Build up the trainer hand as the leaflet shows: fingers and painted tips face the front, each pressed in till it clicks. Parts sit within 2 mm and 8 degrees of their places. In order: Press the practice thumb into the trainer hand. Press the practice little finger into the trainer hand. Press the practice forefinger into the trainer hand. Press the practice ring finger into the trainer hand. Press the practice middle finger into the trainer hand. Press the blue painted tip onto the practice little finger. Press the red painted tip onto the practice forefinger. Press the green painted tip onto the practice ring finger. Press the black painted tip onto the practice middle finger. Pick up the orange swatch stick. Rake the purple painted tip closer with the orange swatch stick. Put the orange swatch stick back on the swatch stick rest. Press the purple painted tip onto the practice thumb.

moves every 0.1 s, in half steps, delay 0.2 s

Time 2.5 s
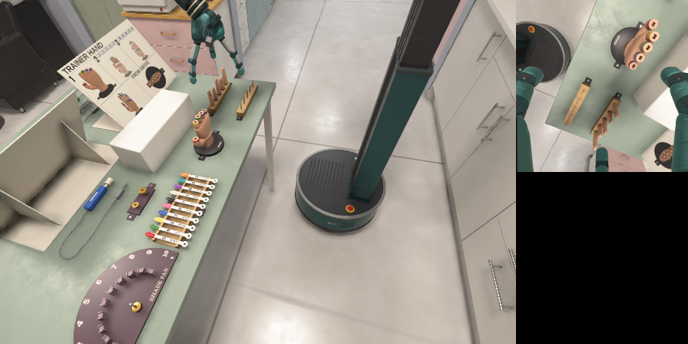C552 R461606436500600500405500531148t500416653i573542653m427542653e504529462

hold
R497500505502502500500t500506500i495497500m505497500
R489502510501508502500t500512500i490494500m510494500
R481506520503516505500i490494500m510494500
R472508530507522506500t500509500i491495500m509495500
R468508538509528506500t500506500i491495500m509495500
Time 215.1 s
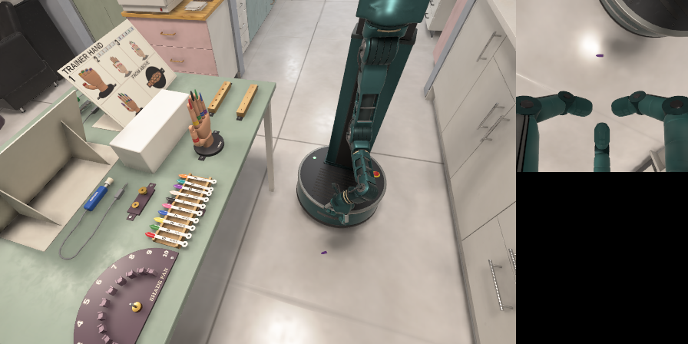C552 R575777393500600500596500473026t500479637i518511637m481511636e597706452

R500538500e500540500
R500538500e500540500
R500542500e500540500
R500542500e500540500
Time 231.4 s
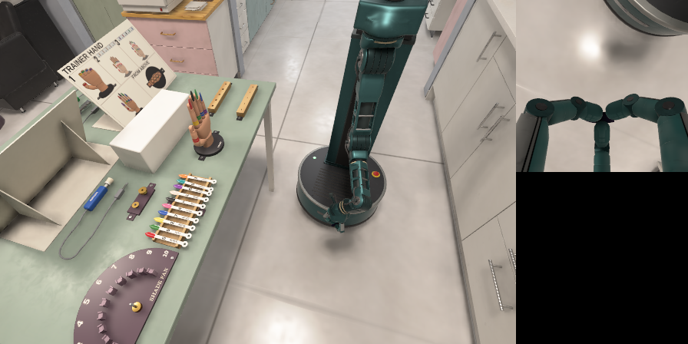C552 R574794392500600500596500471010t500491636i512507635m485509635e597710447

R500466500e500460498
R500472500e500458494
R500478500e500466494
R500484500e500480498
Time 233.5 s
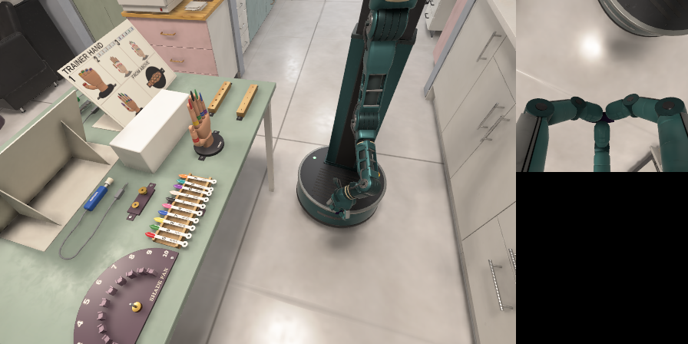C552 R574764393500600500596500471010t500491636i512507635m485509635e597679447

R500460500e500458500
R500460500e500460500
R500460500e500460502
R500460500e500460500
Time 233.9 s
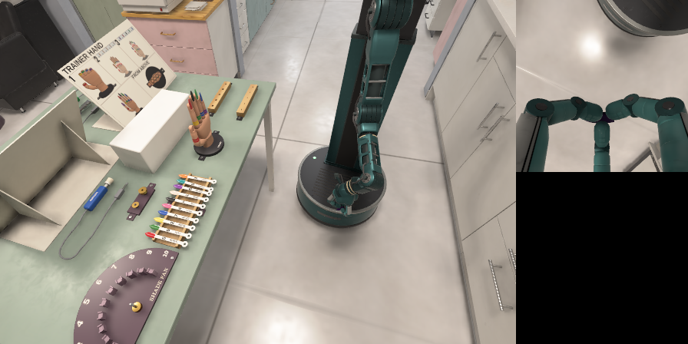C552 R574755392500600500596500471010t500491636i512507635m485509635e597670447

R500460500e500460500
R500462500e500460500
R500462500e500460500
R500460500e500460500
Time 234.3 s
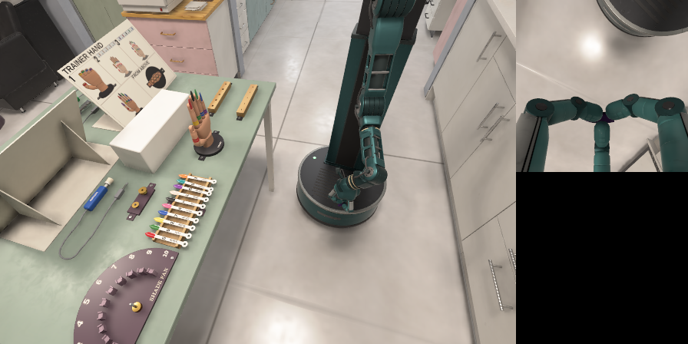C552 R574746393500600500596500471010t500491636i512507635m485509635e597661447

R500458500e500460502
R500458500e500460502
R500462500e500460500
R500462500e500460498
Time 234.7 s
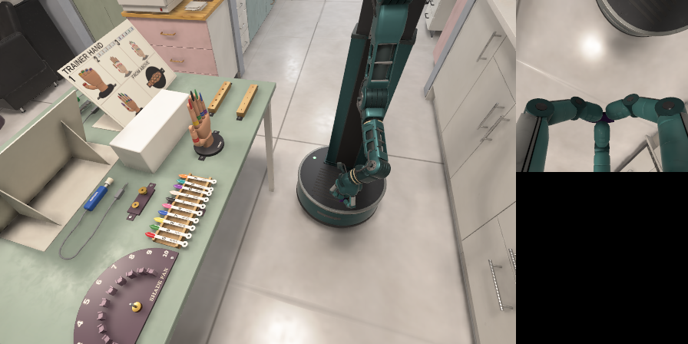C552 R574737392500600500596500471010t500491636i512507635m485509635e597652448

R500462500e500460500
R500464500e500460498
R500472500e500458494
R500482500e500470494
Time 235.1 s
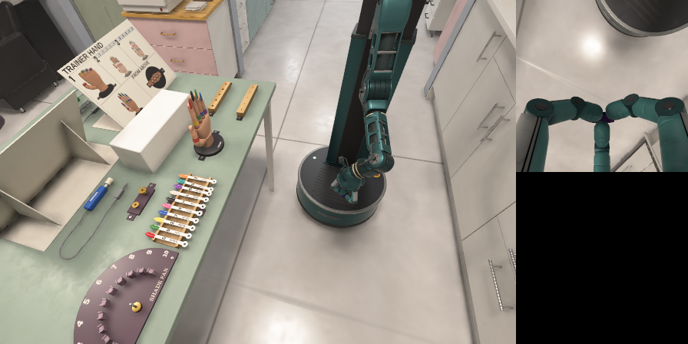C552 R574728393500600500596500471010t500491636i512507635m485509635e597644447

hold
hold
R500498498
hold
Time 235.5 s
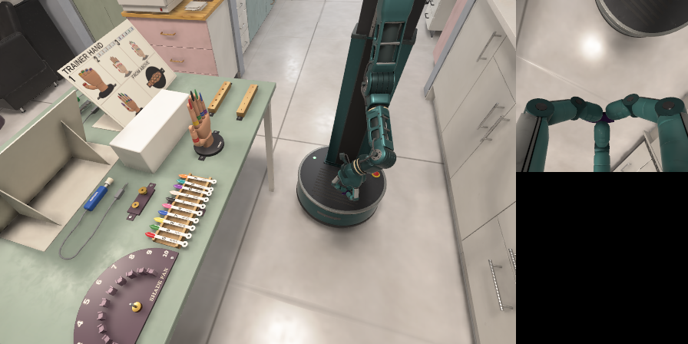C552 R575724393500600500596500471010t500491636i512507635m485509635e597638446

hold
B503500500
B514500500
B530500500
B543500500
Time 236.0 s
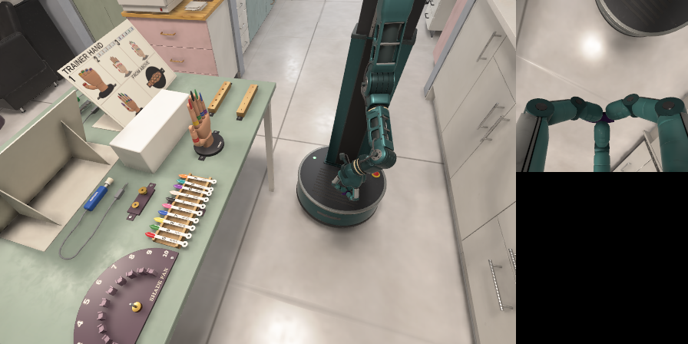C552 R574724392500600500596500471010t500491636i512507635m485509635e596638446

B551500500
B553500500
B549500500
B537500500
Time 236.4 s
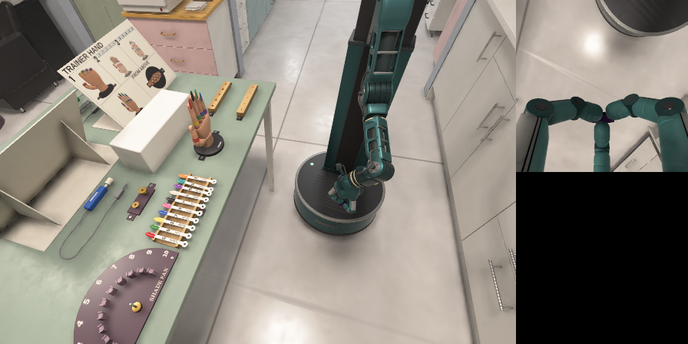C552 R567724376500600500596500471010t500491636i512507635m485509635e589638431

B522500500
hold
hold
hold
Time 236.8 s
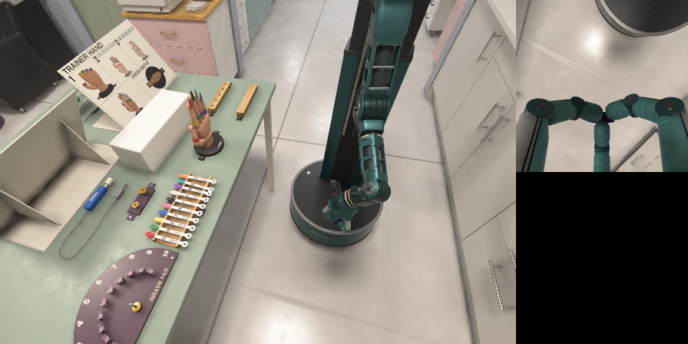C552 R560725361500600501596500471010t500491636i512507635m485509635e583638415

hold
hold
hold
R500492500e500492500
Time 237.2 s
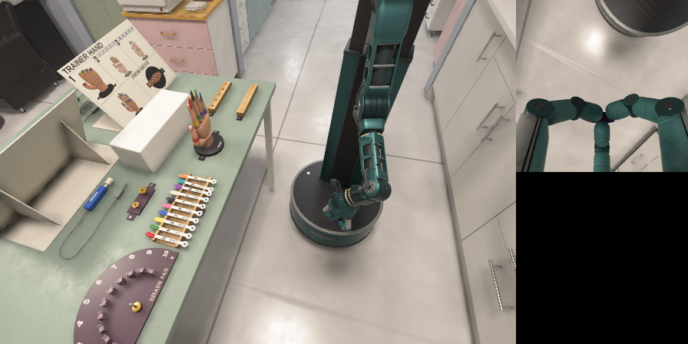C552 R561724361500600500596500471010t500491636i512507635m485509635e583638415

R500476502e500476500
R500462502e500464500
R500456500e500460502
R500458500e500460502
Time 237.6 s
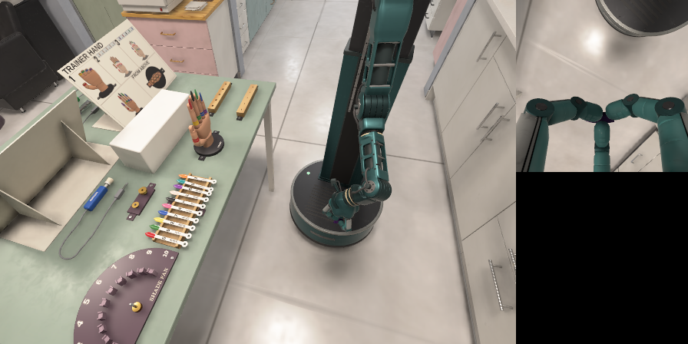C552 R561722361500600500596500471010t500491636i512507635m485509635e583635415

R500466500e500460498
R500482500e500476496
hold
hold
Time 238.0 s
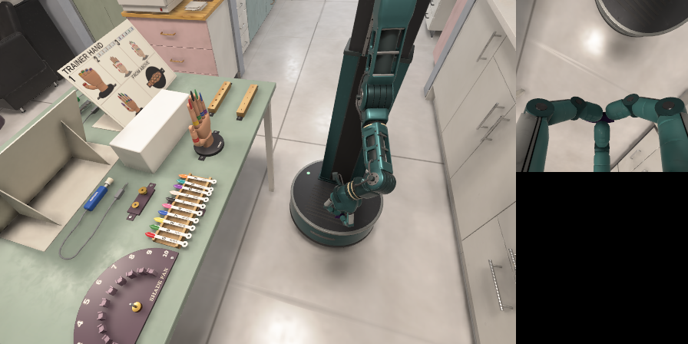C552 R561712361500600500596500471010t500491636i512507635m485509635e583625415

hold
hold
R498498500498504498500
R498498498498508498500
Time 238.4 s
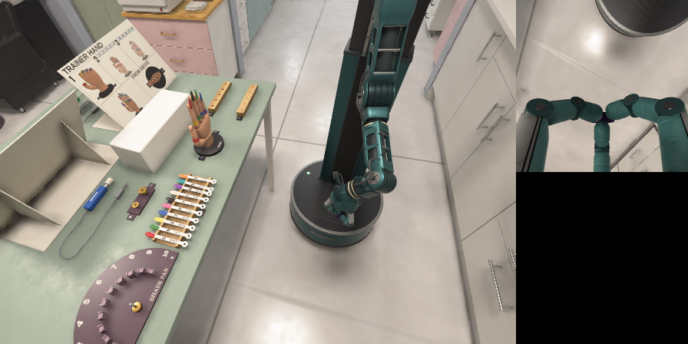C552 R561712361500600500596500471010t500491636i512507635m485509635e583626415

R498502494500506500500
R496504490502502502500
R494504488500508502500
R492504488498516500500
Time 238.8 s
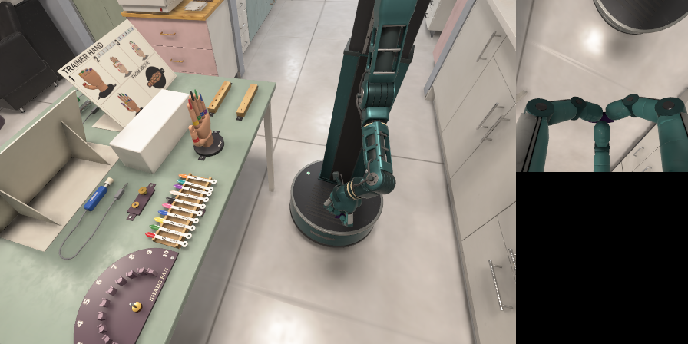C552 R560712360500600500595499467010t500491636i512507635m485509635e582625414

R488504490494524498500
R484502489490530496500
R482502489488534496500
R482500489488534496500
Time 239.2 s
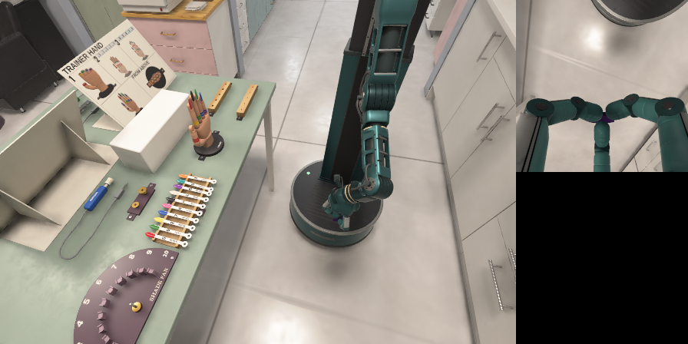C552 R558713358501600496589498454010t500491636i512507635m485509635e581624409

R480498491490534496500
R478498491490534496500
R478498491490534496500
R478496493490536498500
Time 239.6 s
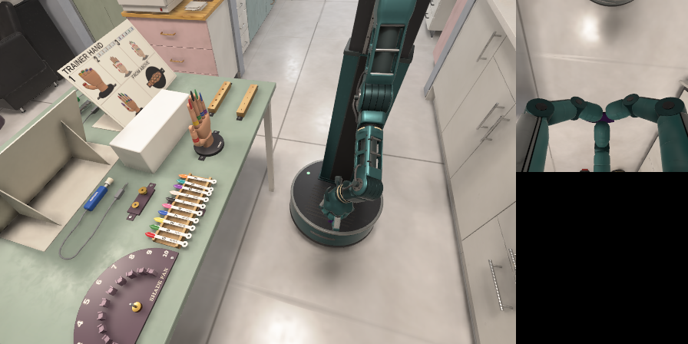C552 R554713355502599488574490433010t500491636i512507635m485509635e578623407

R476496495492536498500
R474496495492534496500
R472494493490534496500
R472494495492534498500
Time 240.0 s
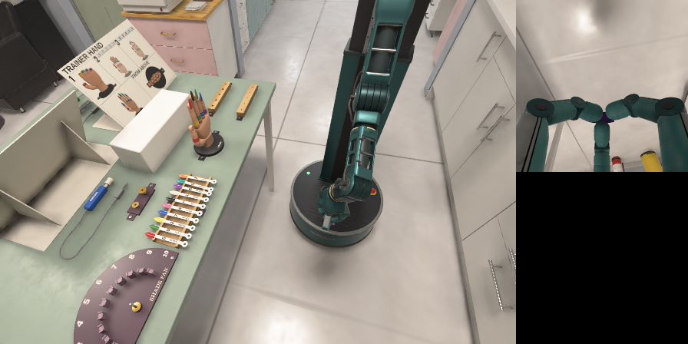C552 R548713353500598479550482415010t500491636i512507635m485509635e574622406

R472494497492536498500
R472492499492536498500
R470492497492536498500
R468492497492536498500
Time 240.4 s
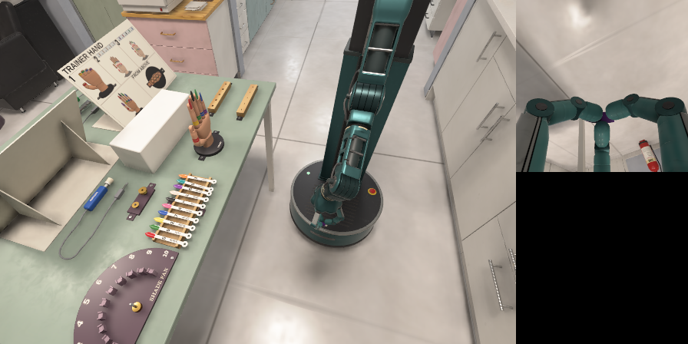C552 R542711353496597474528476407010t500491636i512507635m485509635e571621405

R468490501494534498500
R468490503494534498500
R468490503494536498500
R468490503494536498500
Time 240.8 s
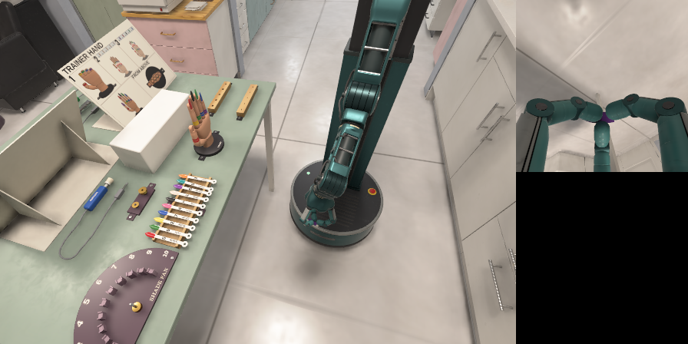C552 R535709352490595471502471404010t500491636i512507635m485509635e568620405

R468490505494536498500
R466488505494536498500
R466488505496536498500
R466488507496536496500
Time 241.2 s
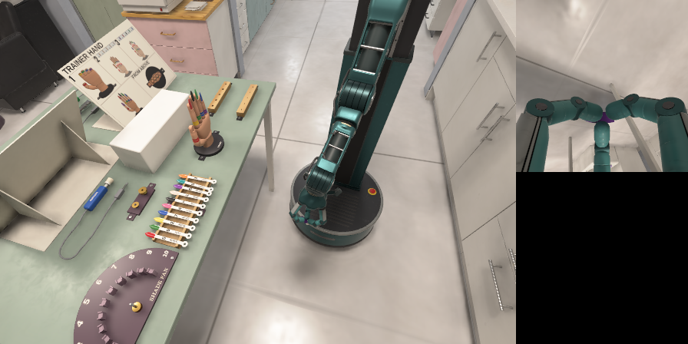C552 R528707353483594470475467409010t500491636i512507635m485509635e564620406

R466488511496534496500
R466486511496534498500
R466484511496536498500
R466484511496536496500
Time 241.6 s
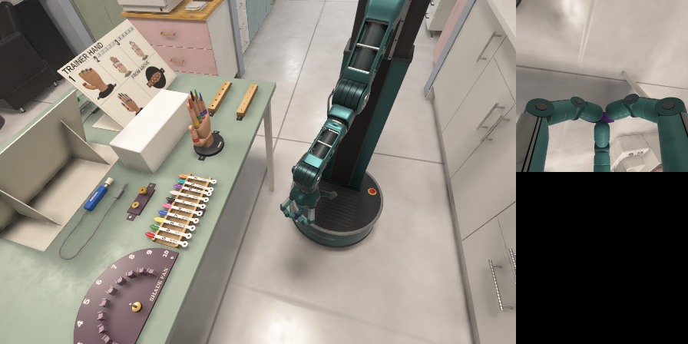C552 R520704355478594473451465420010t500491636i512507635m485509635e560618406

R465484513496536496500
R465486515496536496500
R465484517496536496500
R465482517498536496500
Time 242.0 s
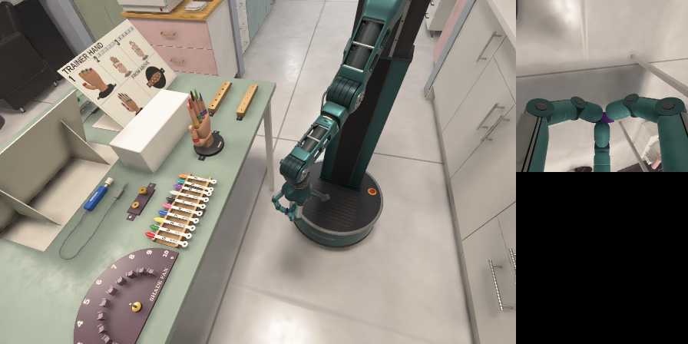C552 R512701358473593477430464438010t500491636i512507635m485509635e556617407

R467482517498536496500
R467480517496536496500
R467480519496536494500
R467480521498536494500
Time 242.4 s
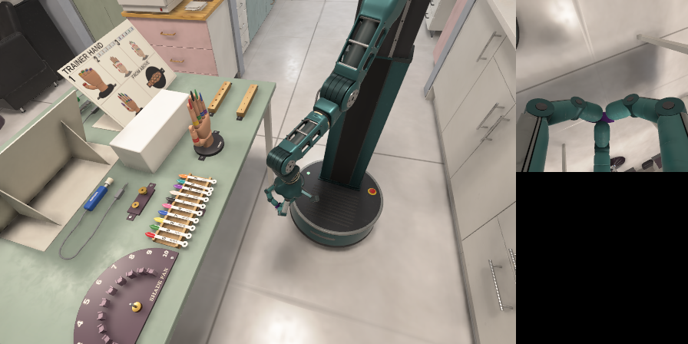C552 R505697362471594483415466461010t500491636i512507635m485509635e552616408

R467480523498534494500
R467478523498534494500
R469476523496536492500
R471476525496536492500
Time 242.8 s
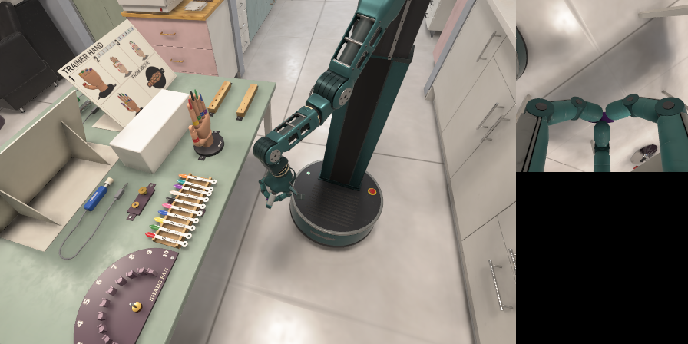C552 R497692367471595490405470489010t500491636i512507635m485509635e547615411

R471474527498536492500
R471474527498534492500
R471472527498534492500
R473472529498536492500
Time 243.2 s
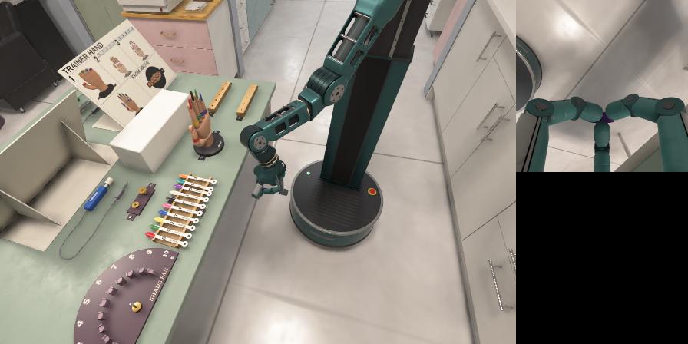C552 R491687373475597494404476513010t500491636i512507635m485509635e543614413

R475470531496534490500
R475470531496534490500
R475468531498534490500
R477466533498534488500
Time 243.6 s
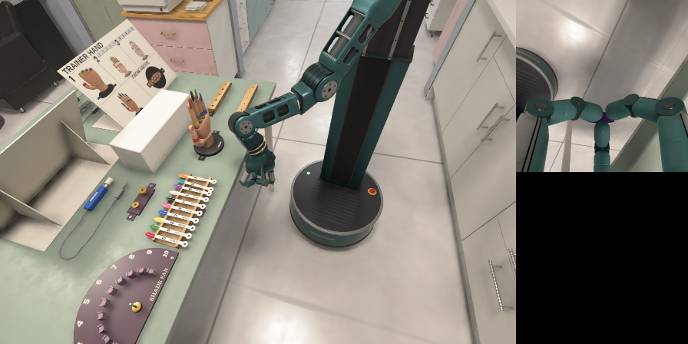C552 R485681379481598498409483538010t500491636i512507635m485509635e539612417

R477464535496534488500
R478464537496534488500
R478462539496534488500
R480462539496532488500
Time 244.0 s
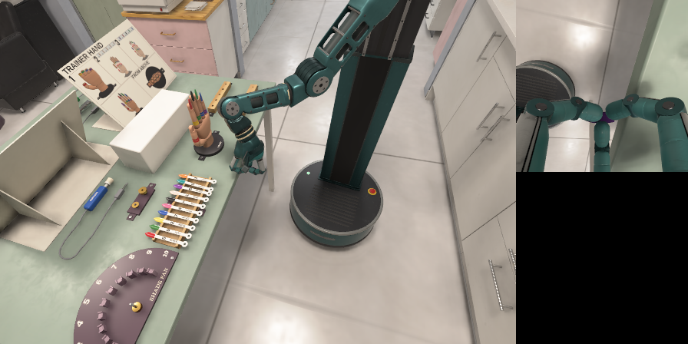C552 R480673387490599500421492561010t500491636i512507635m485509635e535611421

R484466537496528490500
R489474534498522492500
R493486528500514496500
R495496522500510500500
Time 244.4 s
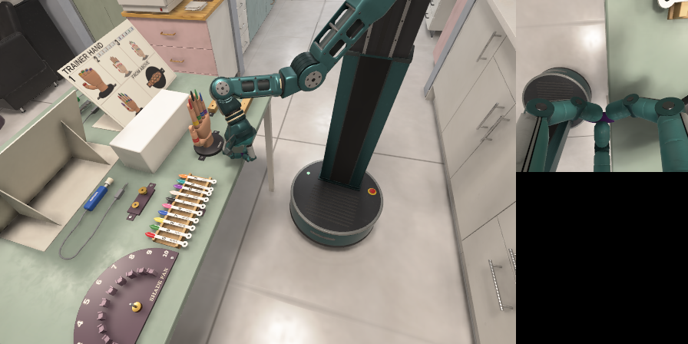C552 R477665395498600499437500578010t500491636i512507635m485509635e531609426

R493510514
R490518510502502500500
R488516508504502500500
R490512508502506498500
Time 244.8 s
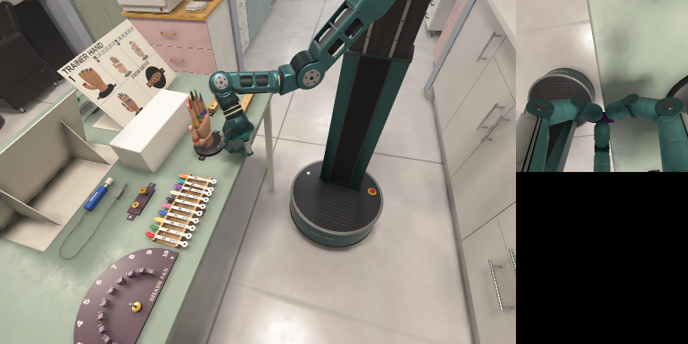C552 R475666400499600499442500582010t500491636i512507635m485509635e530609429

R494516506
R500520502
R502514500
hold
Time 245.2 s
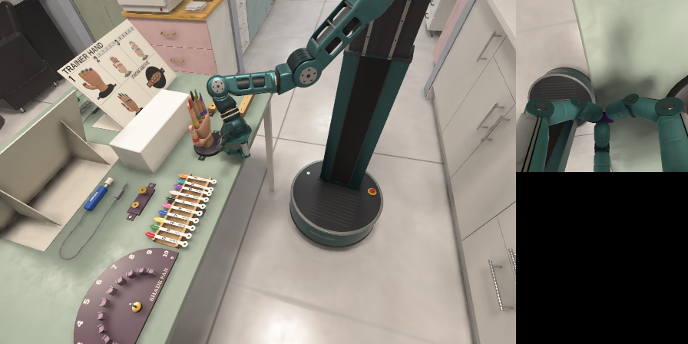C552 R473669401500600500445500583010t500491636i512507635m485509635e528607429

hold
hold
R500508500
R498516502
R498518502
